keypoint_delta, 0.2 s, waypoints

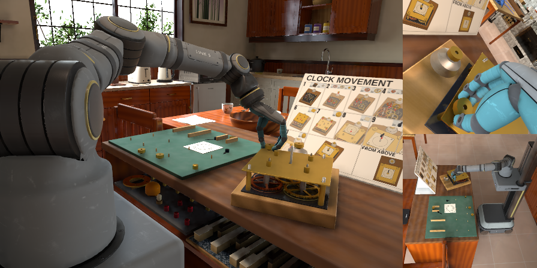R 182 224 732, 0 100 1, 90 1 -43, 16, tips 10 22 104, 20 51 105, 5 50 106. Base. Camera 323, 0 26 97, 100 -1 0

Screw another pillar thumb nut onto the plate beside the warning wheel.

R497499504517501493486500499t506517495i499492497m500490495 B500500500
